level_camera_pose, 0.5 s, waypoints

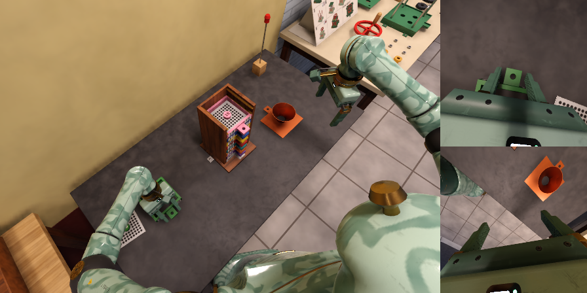R 334 595 456, -1 100 -1, -17 1 99, 110. L -192 876 186, 37 86 -34, -70 2 -71, 50. Base. Camera 895, -1 88 47, 100 1 0
R583649364499600499483501599110 L452719297537586466430502429050 B500500500

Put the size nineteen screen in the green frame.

R583649364500600499483501599110 L445709295535590476441501419047
